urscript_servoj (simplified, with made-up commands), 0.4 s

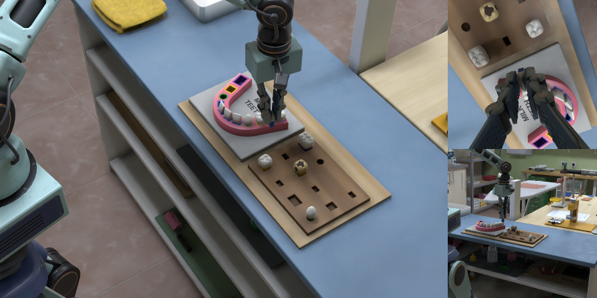R joints -18 61 -54 89 56 60 61, 566 -148 126, 0 0 -100, -92 38 0, 11. Torso joints 397. Base. Camera -233 -851 1239, 45 48 -76, 71 -70 -2
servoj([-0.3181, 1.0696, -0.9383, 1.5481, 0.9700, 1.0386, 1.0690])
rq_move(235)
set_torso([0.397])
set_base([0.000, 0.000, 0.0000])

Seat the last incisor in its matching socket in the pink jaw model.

servoj([-0.5298, 1.0618, -0.9924, 1.6300, 1.0152, 1.0383, 1.3866])
rq_move(255)
set_torso([0.396])
